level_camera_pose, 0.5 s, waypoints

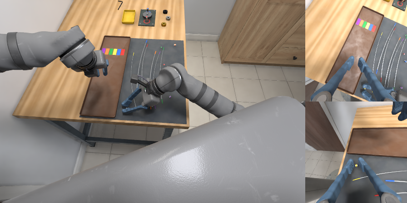R -112 586 280, -73 67 -13, -18 -1 98, 15. L -208 486 390, -7 90 43, 98 -1 19, 14. Camera 605, 0 89 47, 100 0 0
R472647320427567487482499598015 L448621348493590543598499519014

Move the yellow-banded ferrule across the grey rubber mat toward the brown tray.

R472643323442578476478513597016 L445622333490594534598504520014
